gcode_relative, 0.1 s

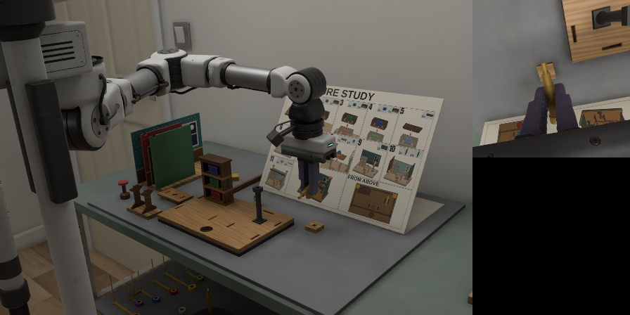R 641 -215 109, 2 0 -100, -1 100 0, 11. Base. Camera -173 -848 543, 65 68 -33, 71 -70 -7

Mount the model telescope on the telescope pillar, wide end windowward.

G91 G1 X-11.1 Y15.8 Z14.3 A0.0 B-0.4 C0.0 S0.4
